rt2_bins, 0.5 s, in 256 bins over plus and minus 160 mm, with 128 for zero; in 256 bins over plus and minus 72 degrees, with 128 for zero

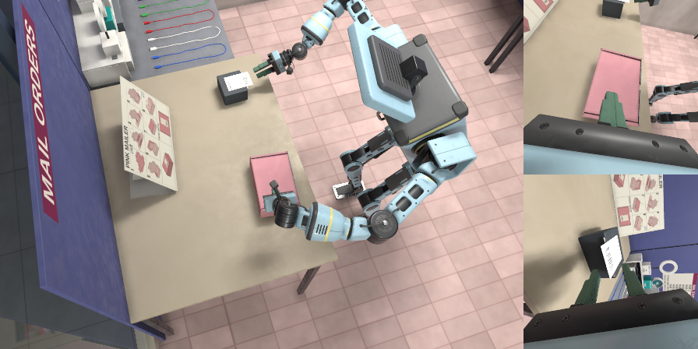R 509 -473 98, 94 3 -33, 33 1 94, 40. L 630 137 191, -7 -70 -71, -99 11 0, 0. Base. Camera 901 709 1682, -15 -40 -91, -95 30 3

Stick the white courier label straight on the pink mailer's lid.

0 148 131 118 128 128 128 171 128 128 128 128 128 128 255 128 128 128
